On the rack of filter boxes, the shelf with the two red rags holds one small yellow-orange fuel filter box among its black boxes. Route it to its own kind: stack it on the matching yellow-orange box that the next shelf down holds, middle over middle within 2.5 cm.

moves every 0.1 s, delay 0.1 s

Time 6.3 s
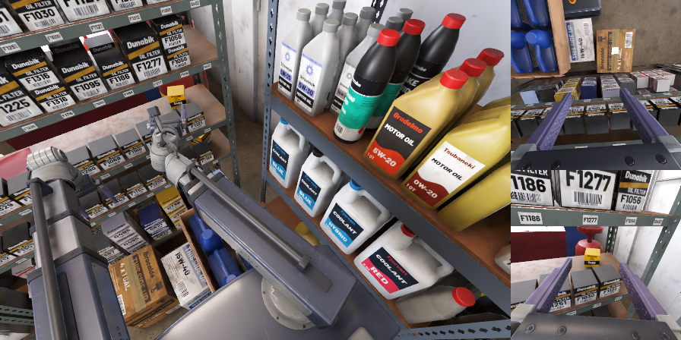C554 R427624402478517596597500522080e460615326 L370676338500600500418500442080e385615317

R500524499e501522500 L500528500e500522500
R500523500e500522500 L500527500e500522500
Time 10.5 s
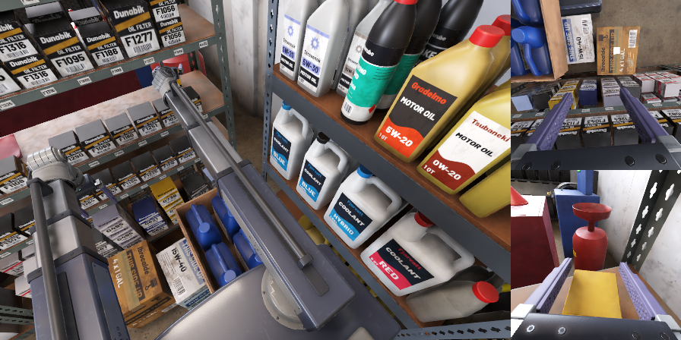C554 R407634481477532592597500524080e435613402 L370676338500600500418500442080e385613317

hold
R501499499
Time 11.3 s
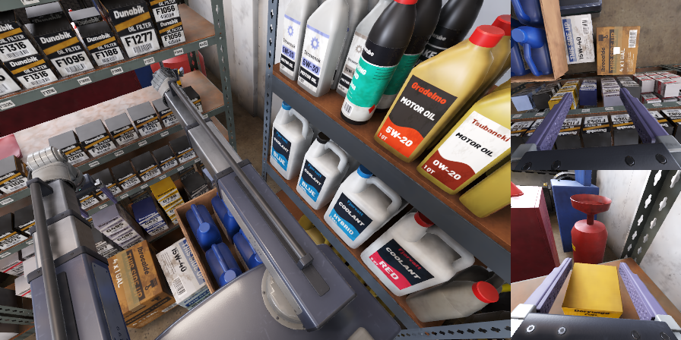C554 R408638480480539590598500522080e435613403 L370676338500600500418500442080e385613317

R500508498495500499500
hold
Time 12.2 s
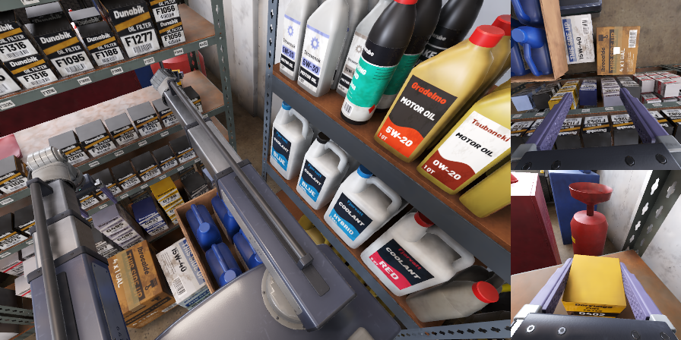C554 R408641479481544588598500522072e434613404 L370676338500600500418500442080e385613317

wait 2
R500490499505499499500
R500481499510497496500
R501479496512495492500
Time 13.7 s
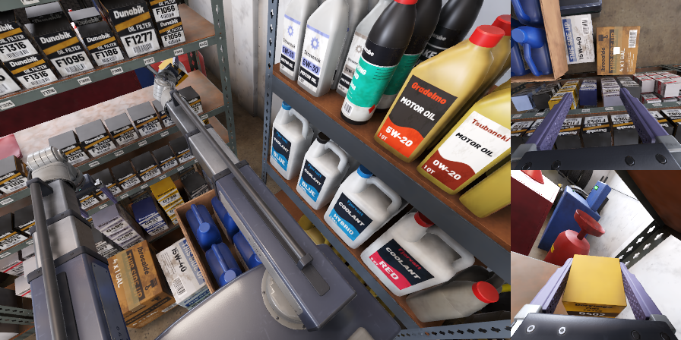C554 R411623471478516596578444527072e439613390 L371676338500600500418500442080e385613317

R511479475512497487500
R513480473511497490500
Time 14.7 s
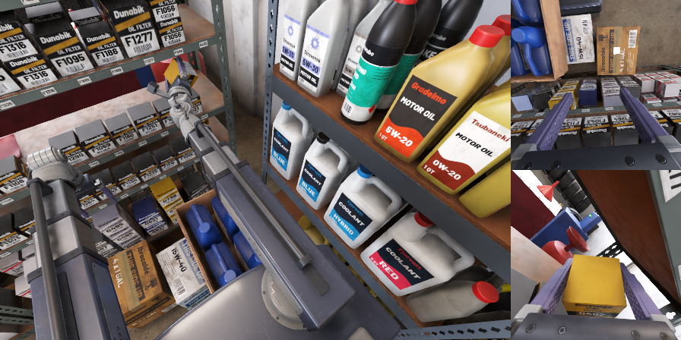C554 R427611438468495595566427519072e461613358 L370676338500600500418500442080e385613317

R510507462491495513500
R505510465490496514500
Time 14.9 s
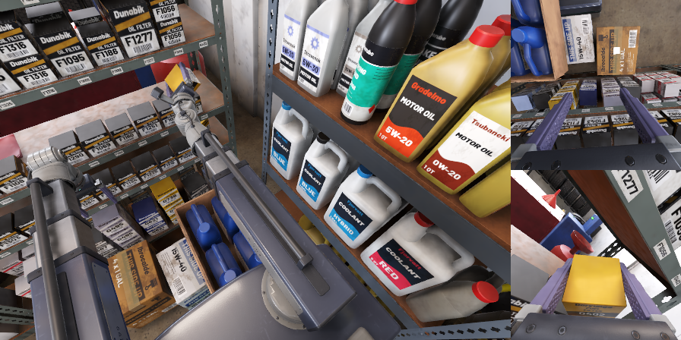C554 R430612430465497593571434525072e466613351 L370676338500600500418500442080e385613317

R501511469488496514500
R498512475488497513500
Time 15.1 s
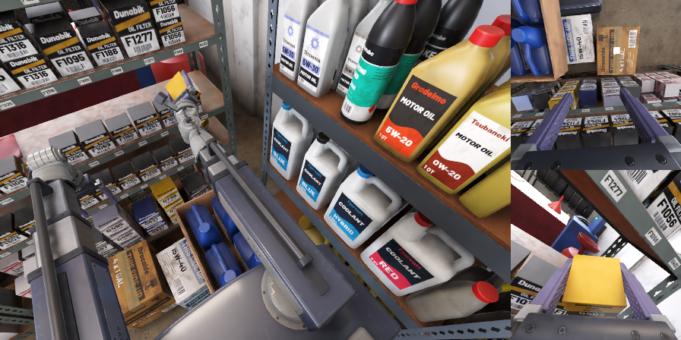C554 R431614422462500592577444532072e470613344 L370676338500600500418500442080e385613317

R496514477487497512500
R494515479486497512500
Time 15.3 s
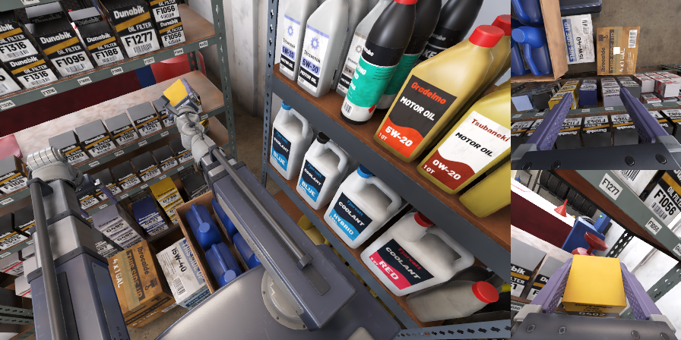C554 R431616416459504591581455538072e471613339 L370676338500600500418500442080e385613317

R492516481486498512500
R491518484485499511500
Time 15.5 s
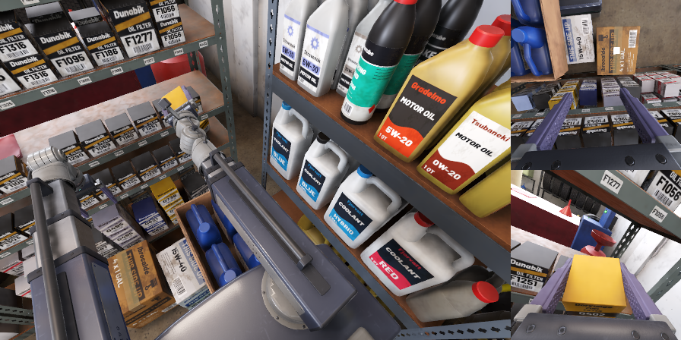C554 R429620411456511589584470545072e472613335 L370676338500600500418500442080e385613317

R491520485484498510500
R490520486484498509500
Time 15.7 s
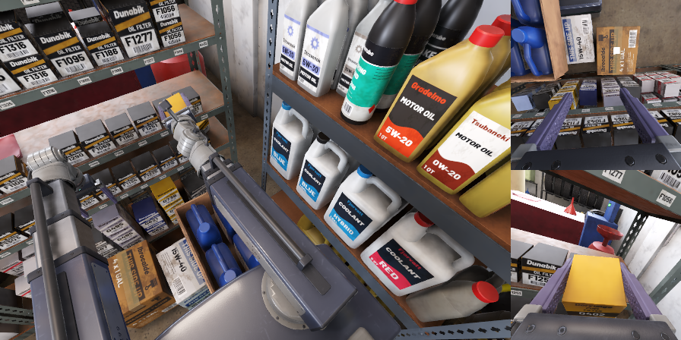C554 R427624408455517587586482548072e472613333 L370676338500600500418500442080e385613317

R490519487484499509500
R494512492490499505500
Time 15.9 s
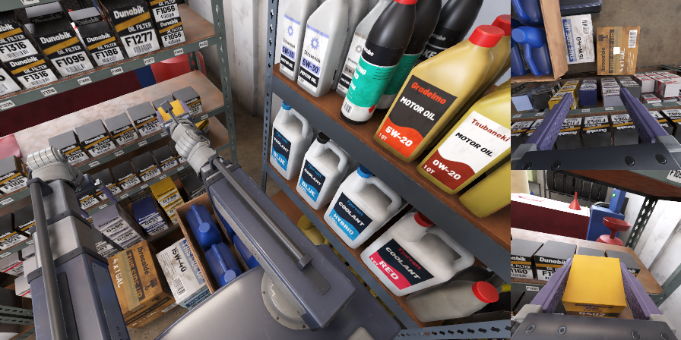C554 R426628405452522585586491550072e471613333 L370676338500600500418500442080e385613317

R498505497
hold
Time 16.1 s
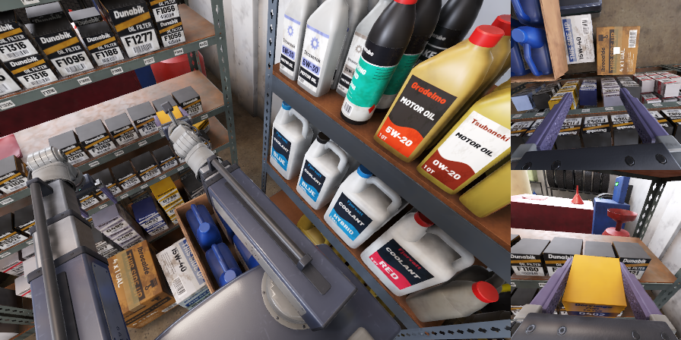C554 R424631403451528582586499552072e471613333 L370676338500600500418500442080e385613317

hold
hold
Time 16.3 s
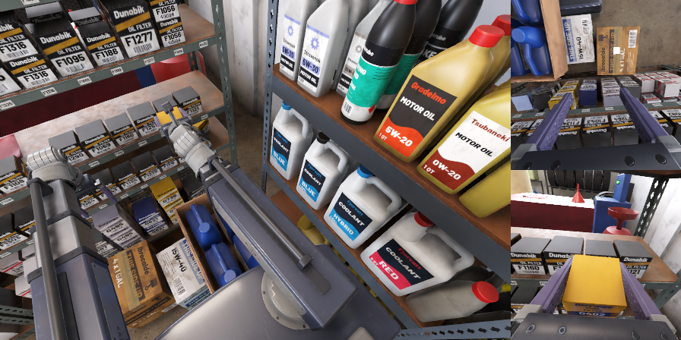C554 R424631403451528582586499552072e471613333 L370676338500600500418500442080e385613317

R500502500e500504500 L500503500e500504500
R500508500e500510500 L500509500e500510500
R500516500e500517500 L500516500e500517500
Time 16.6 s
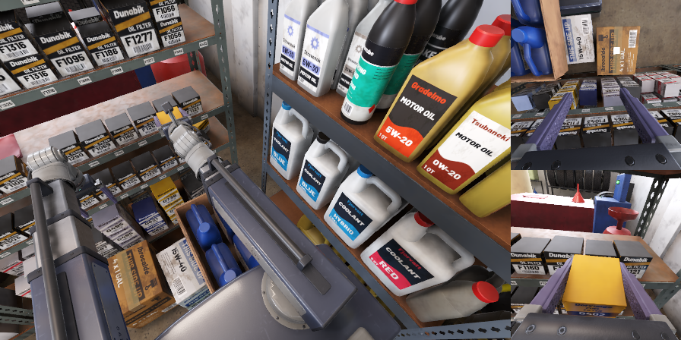C554 R424631404451528582586499552072e471614333 L370676338500600500418500442080e385614317

R501521500e500520500 L500522500e500520500
R501527500e500523501 L500527500e500523500
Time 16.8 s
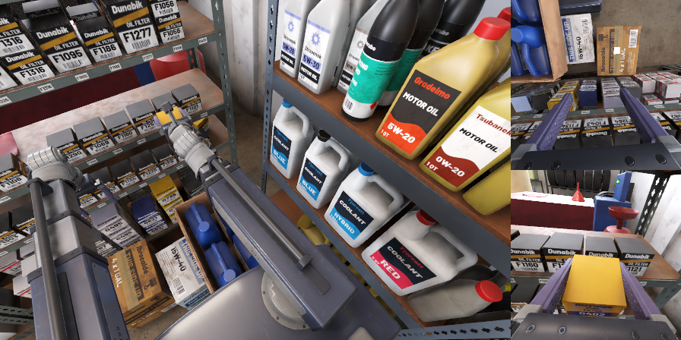C554 R424631404451528582586499552072e471615333 L370676338500600500418500442080e385615317

R500528499e500523501 L500528500e500523500
R500526499e500522501 L500528499e500522500
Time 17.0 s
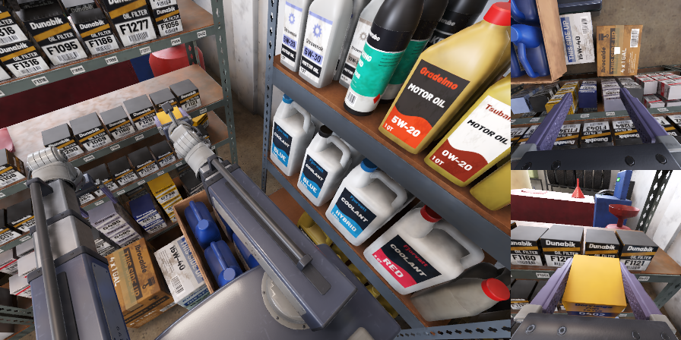C554 R424631404451529582586499552072e471613333 L370676338500600500418500442080e385613317

R500525499501500501500e500522500 L500529499e500522500
R501524500e500522500 L500528500e500522500
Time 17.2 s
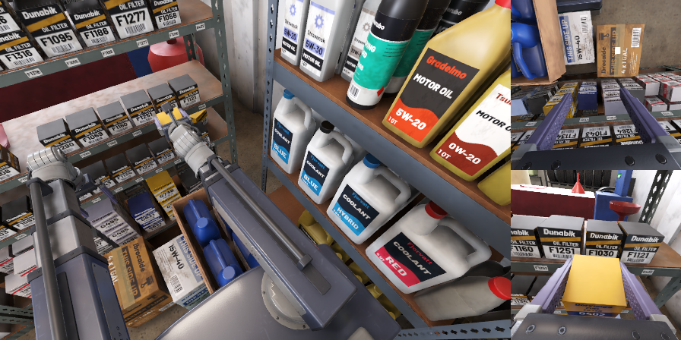C554 R424632403451529582586499552072e471613333 L370676338500600500418500442080e385613317

R500524500e500522500 L500528500e500522500
R500524500e500522500 L501528500e500522500
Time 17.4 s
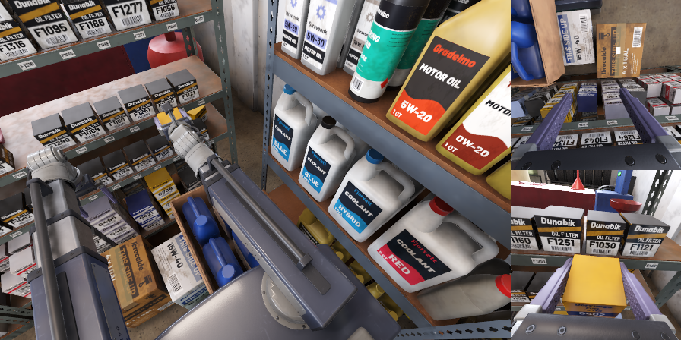C554 R424632403451529582586499552072e471613333 L370676338500600500418500442080e385613317

R500523500e500523500 L501528500e501523500
R501524500e500523500 L500528500e500523500
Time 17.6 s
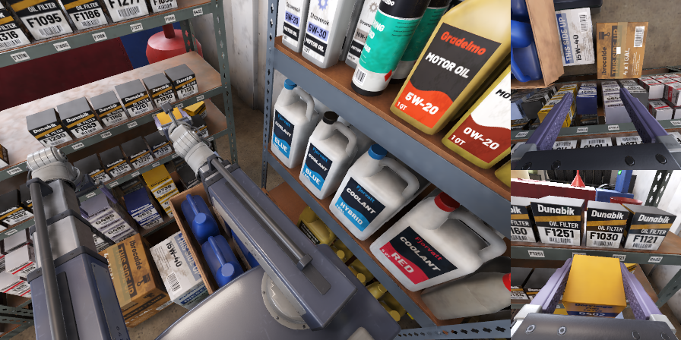C554 R424632404451529582586499552072e471615333 L370676338500600500418500442080e385615317

R501524499e500522500 L500528500e500522500
R500521499e500522499 L500525499e500522500
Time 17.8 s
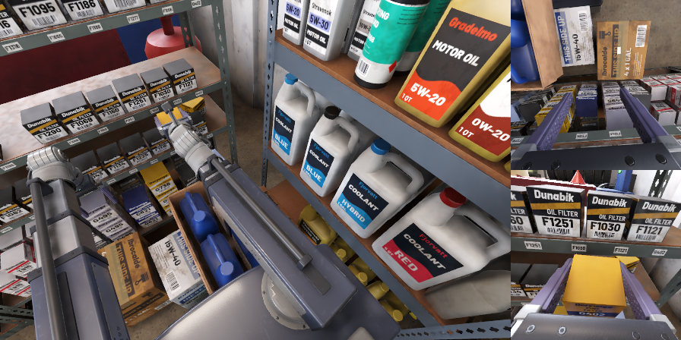C554 R424632404451529582586499552072e471613333 L370676338500600500418500442080e385613317

R500515500e500520499 L500520500e500520500
R500508500e500511500 L500510500e500511500
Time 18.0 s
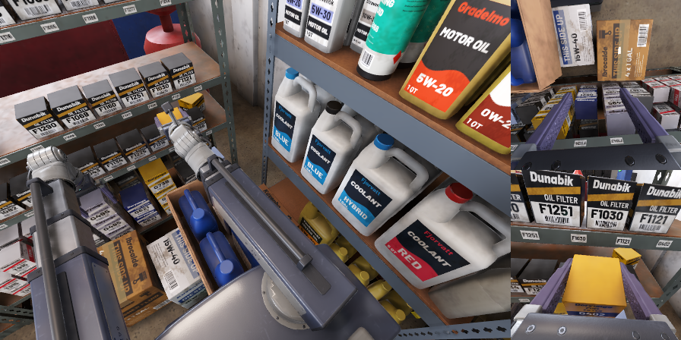C554 R424632403451529582586499552072e471613333 L370676338500600500418500442080e385613317

hold
hold
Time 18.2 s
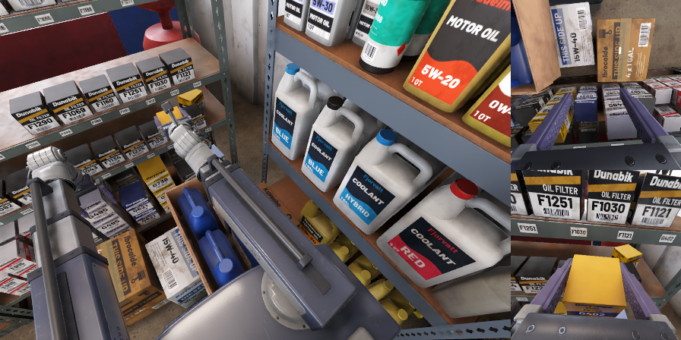C554 R424631404451528582586499552072e471613333 L370676338500600500418500442080e385613317

hold
hold
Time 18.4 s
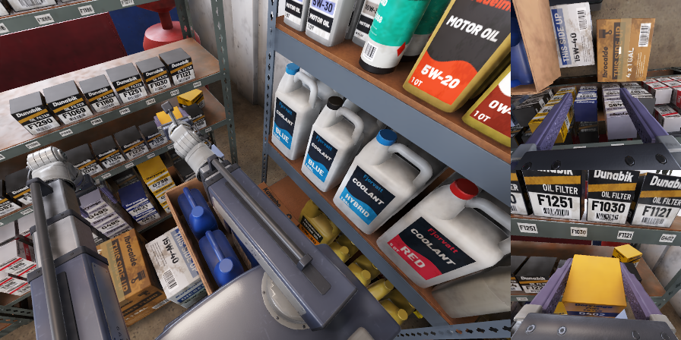C554 R424631404451528582586499552072e471613333 L370676338500600500418500442080e385613317

R509503519498502500500
R517506539497504499500
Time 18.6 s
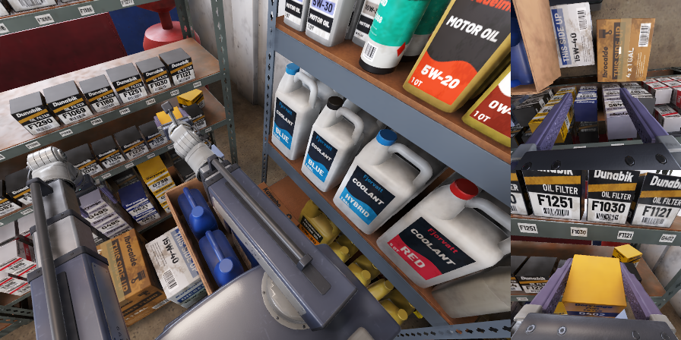C554 R425632406451529583586500551072e471613335 L370676338500600500418500442080e385613318

R520507548497504498500
R519506545498504497500
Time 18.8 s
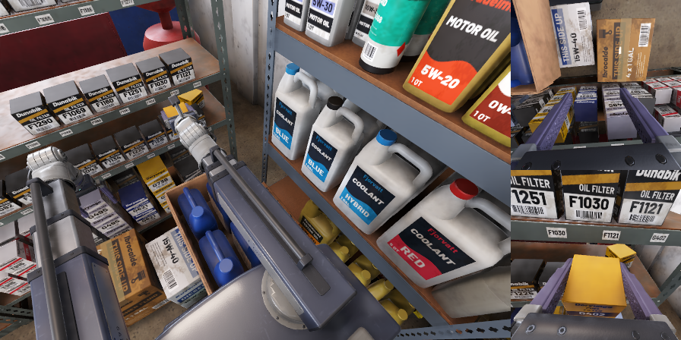C554 R429633416454531583588500548072e472613344 L370676338500600500418500442080e385613317

R517504544498504497500
R512504543499504498500
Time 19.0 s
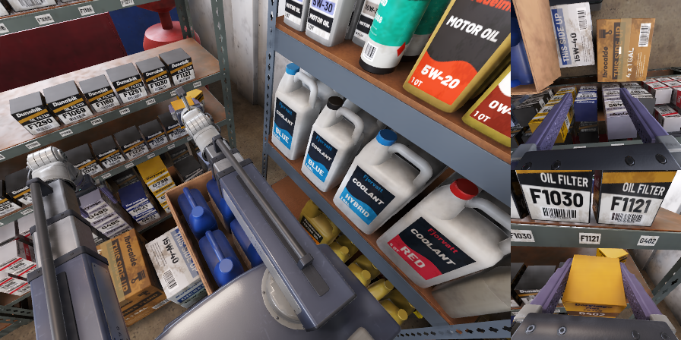C554 R432634424456533584588499547072e473613348 L370676338500600500418500442080e385613317

R503505540497504499500
R496508532495504499500
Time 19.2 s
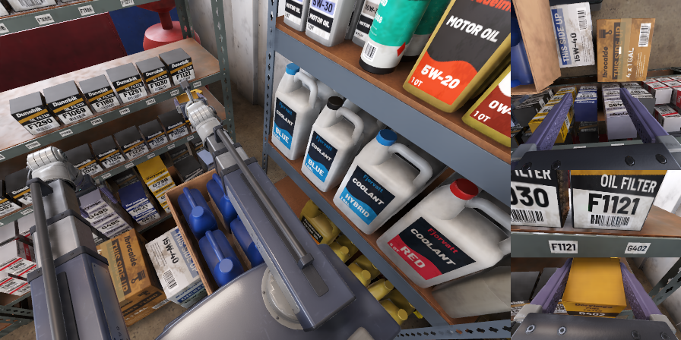C554 R434635433459535584590498544072e472613357 L370676338500600500418500442080e385613317

R495512518493503499500
R497514507493502498500
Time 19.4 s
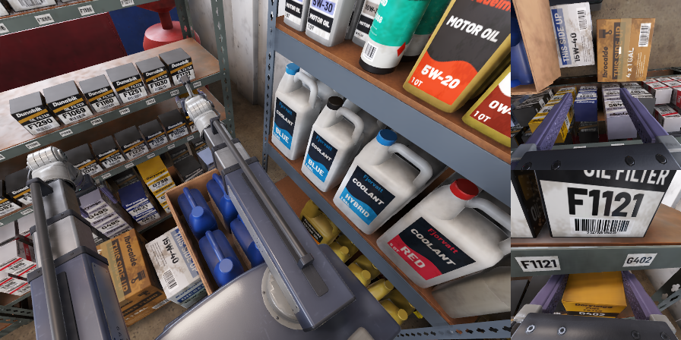C554 R433638440462540584591500541072e469613366 L370676338500600500418500442080e385613317

R499509501495501498500
hold
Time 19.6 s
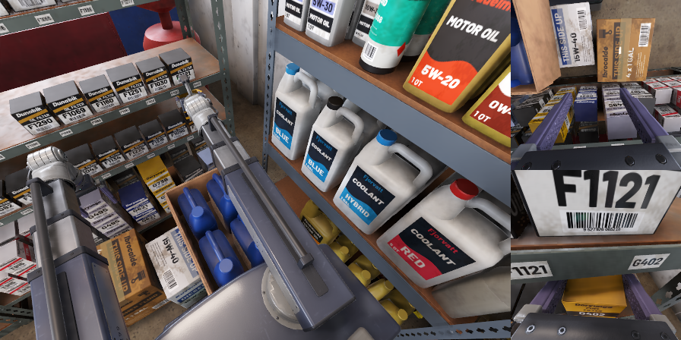C554 R432641440463543582591500541072e468613367 L370676338500600500418500442080e385613317

hold
R500500499
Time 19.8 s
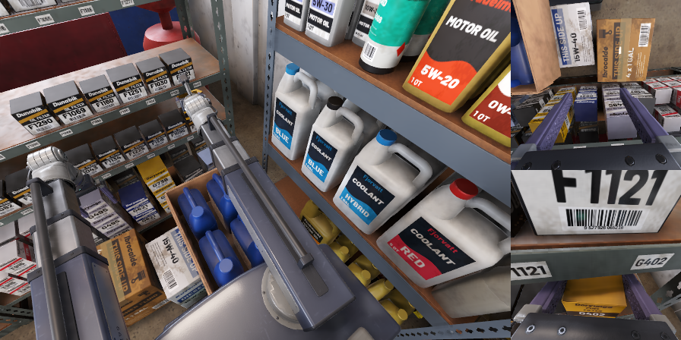C554 R432641440464544582591500541072e467613367 L370676338500600500418500442080e385613318

R500500499500500500510
hold
hold
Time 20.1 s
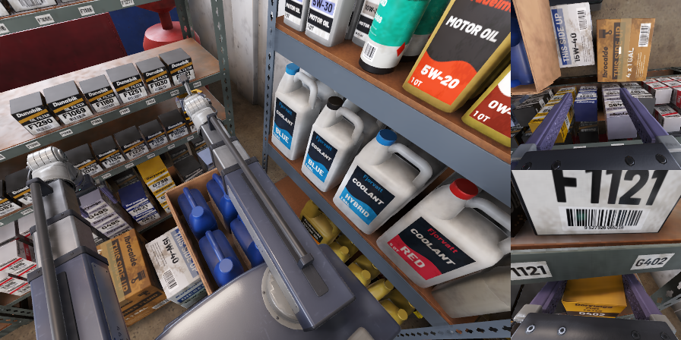C554 R432641440464544582591500541074e467613367 L370676338500600500418500442080e385613317

hold
R501499497
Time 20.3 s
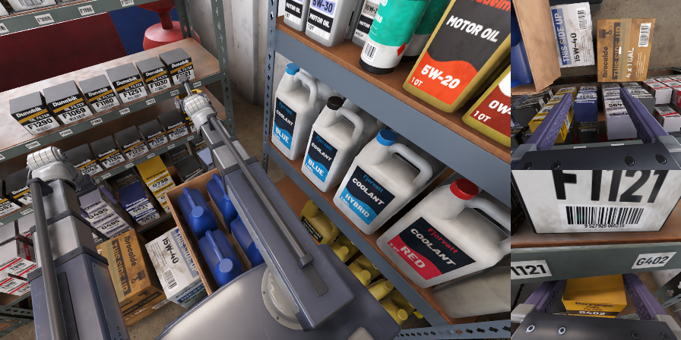C554 R432641440464544582591500541080e467613367 L370676338500600500418500442080e385613317

R506498487
R512498474
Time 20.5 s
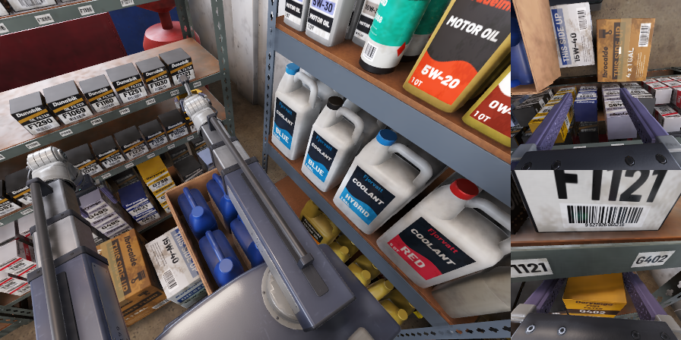C554 R433641439464544582591500541080e467613367 L370676338500600500418500442080e385613317

R516499464
R517499460499500502500
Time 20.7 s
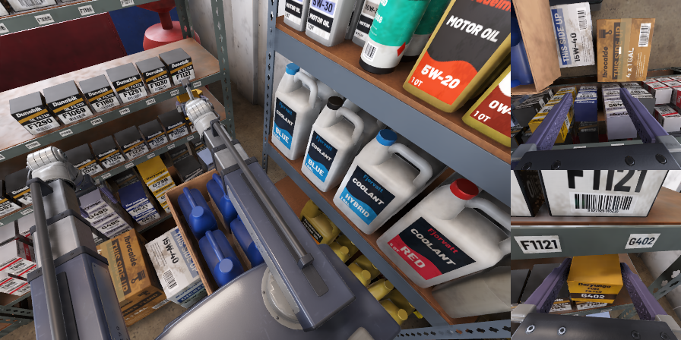C554 R437641431464544582591500541080e472613358 L370676338500600500418500442080e385613317

R514497466496505512500
R510494477493511523500
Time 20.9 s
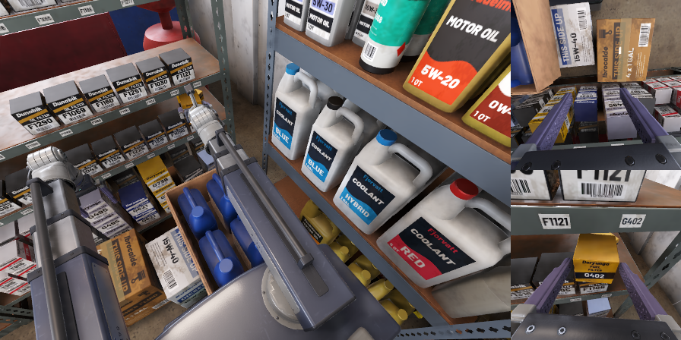C554 R439641424463544582592503540080e474613354 L370676338500600500418500442080e385613317

R505492488490515531500
R502491493489517536500
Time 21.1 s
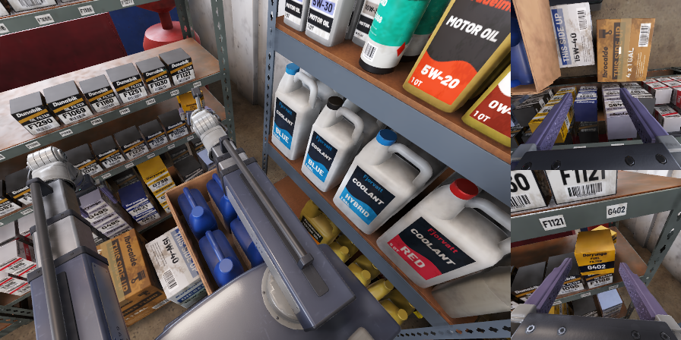C554 R441640420462542583592524530080e477613348 L370676338500600500418500442080e385613317

R501491496488517538500
R501490497488517539500
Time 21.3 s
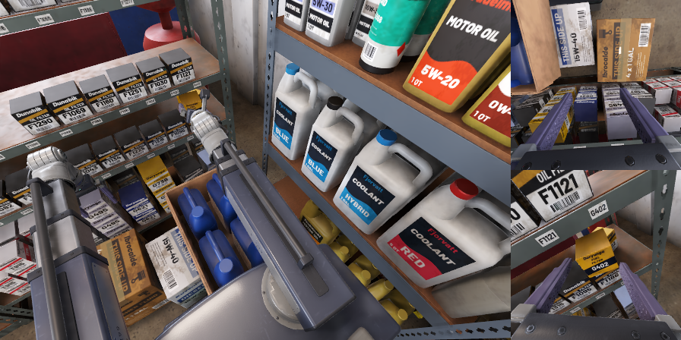C554 R441638419462539584585550515080e478613346 L370676338500600500418500442080e385613317

R502490498488516540500
R501490498488515539500
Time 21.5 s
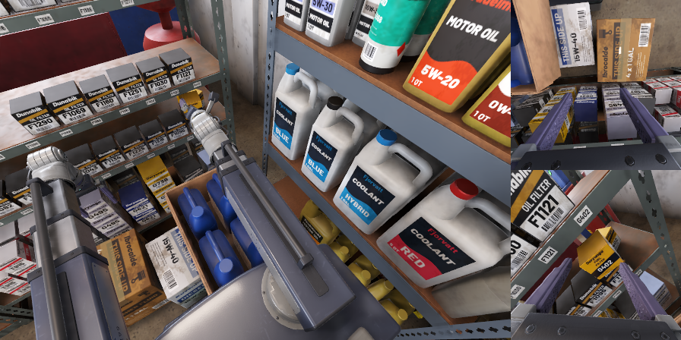C554 R441636419462536585568573500080e478613344 L370676338500600500418500442080e385613317

R501491499487515540500
R501491500487514540500
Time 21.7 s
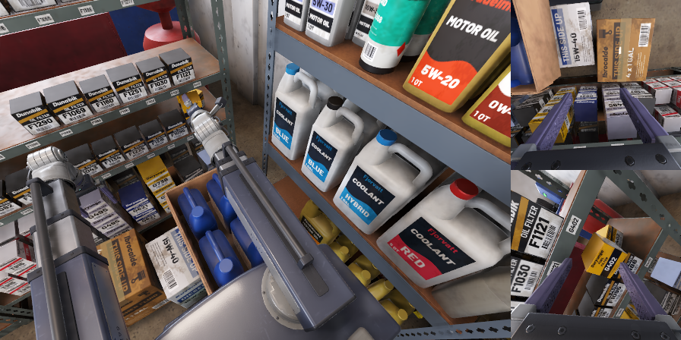C554 R442634418461532586537591482080e479613343 L370676338500600500418500442080e385613317

R501490501487514540500
R500490500487513541500
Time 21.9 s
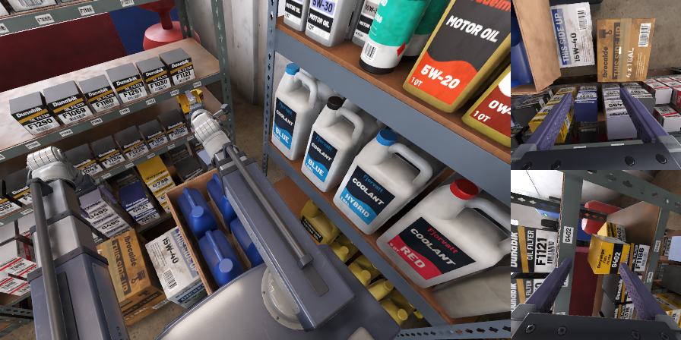C554 R442632419461530587515595474080e479613343 L370676338500600500418500442080e385613317

R500490500487512541500
R500490501487512540500
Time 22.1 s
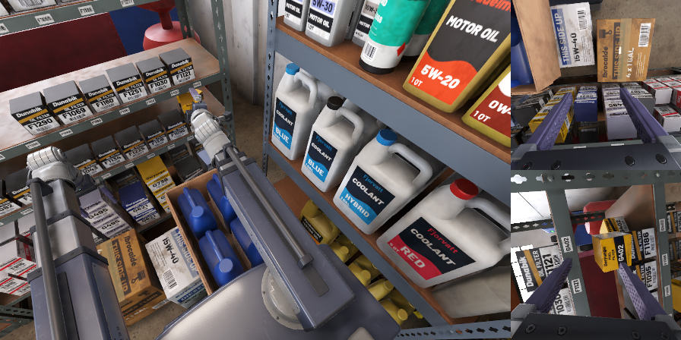C554 R442630419461526588476589462080e479613342 L370676338500600500418500442080e385613317

R500490501487511540500
R500490501487510541500
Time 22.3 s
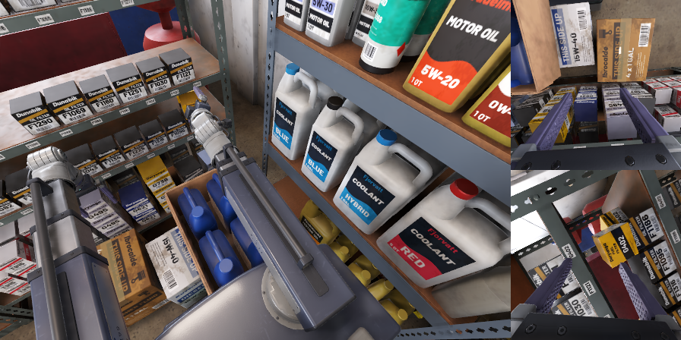C554 R442629419461524589455579459080e479613342 L370676338500600500418500442080e385613317

R500490501487509541500
R500491501487508541500
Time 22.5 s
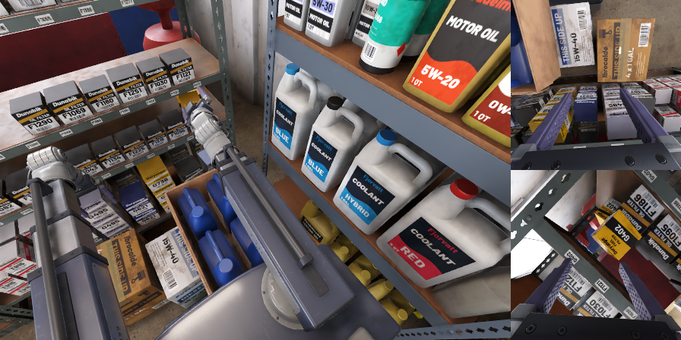C554 R442627419460521589431557456080e480613342 L370676338500600500418500442080e385613317

R500491501487508541500
R500491501488507538500
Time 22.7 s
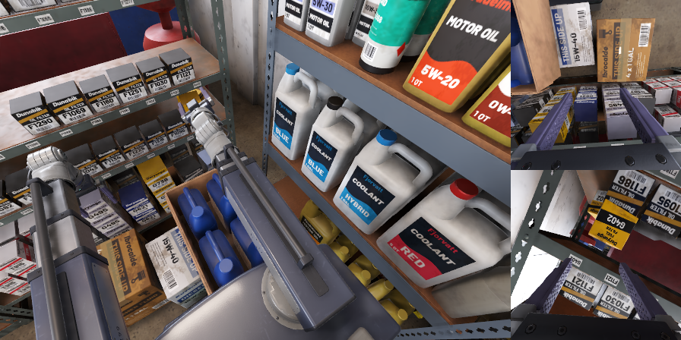C554 R442624420460517590413522457080e480613342 L370676338500600500418500442080e385613317

R500494501492504524500
hold
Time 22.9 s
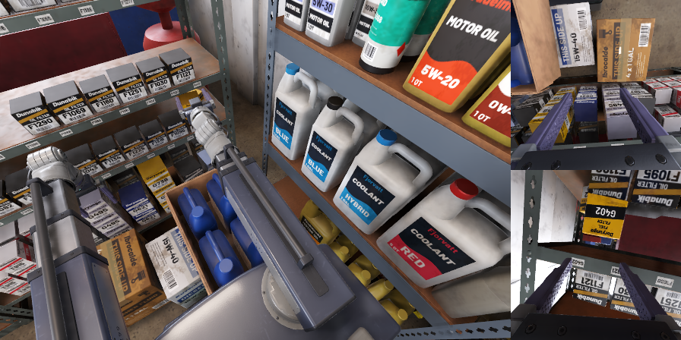C554 R442623420460515590409501459080e480613342 L370676338500600500418500442080e385613317

hold
hold
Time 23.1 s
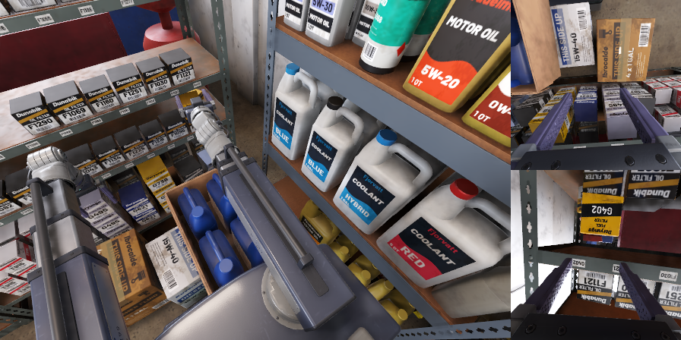C554 R442623420460515590409500459080e480613342 L370676338500600500418500442080e385613317

R500501500 L500502500
R500507500e500508500 L500507500e500508500
R500515500e500516500 L500515500e500516500
